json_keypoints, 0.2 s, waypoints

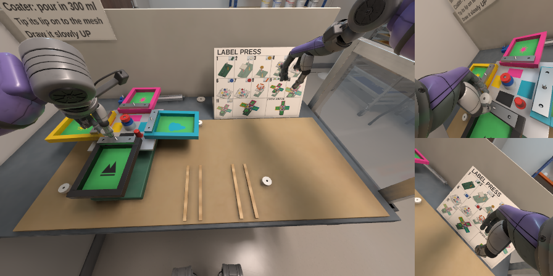R 618 -304 229, 0 0 -100, 97 25 0, 39, tips 15 20 124, 24 73 125, 6 74 125, -10 40 66. L 466 277 172, 0 0 -100, -61 -79 0, 21, tips 14 -29 124, 24 -65 125, 6 -65 125, -10 -43 56. Base. Head -3 50. Camera 178 -4 462, 65 -3 -76, -4 -100 0
{"right": {"points": [618.1, -304.2, 348.7, 589.6, -311.6, 228.7, 646.6, -296.7, 228.7], "thumb": [14.9, 19.8, 124.1], "index": [23.6, 73.4, 124.9], "middle": [5.9, 74.1, 125.3], "ring": [-9.7, 40.3, 65.8]}, "left": {"points": [466.0, 276.8, 291.6, 453.3, 260.5, 171.6, 478.2, 293.0, 171.6], "thumb": [14.3, -28.6, 124.2], "index": [24.2, -64.6, 125.5], "middle": [6.4, -64.6, 125.1], "ring": [-9.8, -43.4, 55.9]}, "base": [0.0, 0.0, 0.000], "head": [-0.044, 0.868]}

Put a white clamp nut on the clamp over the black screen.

{"right": {"points": [617.9, -304.3, 348.4, 589.1, -311.6, 228.4, 646.5, -296.6, 228.4], "thumb": [15.1, 19.3, 124.1], "index": [23.6, 73.5, 124.9], "middle": [5.8, 73.2, 125.2], "ring": [-9.7, 40.2, 64.9]}, "left": {"points": [461.6, 262.5, 290.2, 454.0, 251.7, 170.2, 468.4, 273.5, 170.2], "thumb": [17.3, -55.6, 114.2], "index": [21.5, -50.3, 120.7], "middle": [5.4, -51.6, 120.0], "ring": [-9.8, -43.5, 55.9]}, "base": [-0.3, -0.5, 0.000], "head": [-0.061, 0.866]}
